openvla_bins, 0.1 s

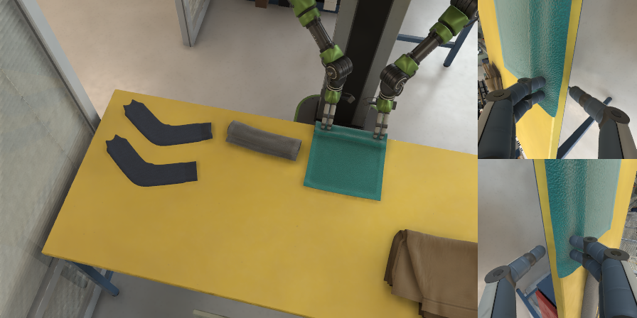R 342 -135 1789, -15 95 28, -18 25 -95, 34, tips 0 -26 145, 12 25 147, -12 25 147. L 535 -98 1761, -14 95 28, 18 -25 95, 34, tips 0 26 145, 12 -25 147, -12 -25 147. Base. Camera 2328, -3 -47 -88

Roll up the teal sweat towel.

128 128 129 118 127 129 66 128 128 128 128 128 128 128 128 128 128 128 129 118 126 129 67 128 128 128 128 128 128 128 128 127 128 128 128
